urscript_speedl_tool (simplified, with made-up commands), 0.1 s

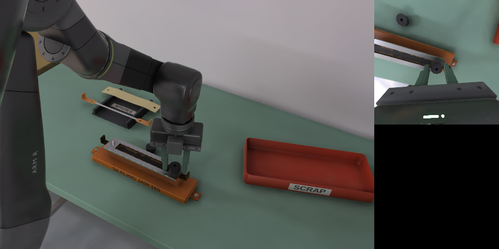R 7 587 551, 0 100 0, 100 0 -9, 35. Camera 666, 4 64 77, 100 -6 0

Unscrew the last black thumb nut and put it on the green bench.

speedl(in_tool([0.000, 0.000, 0.000, 0.00, 0.00, 0.00]), a=5)
rq_move(210)
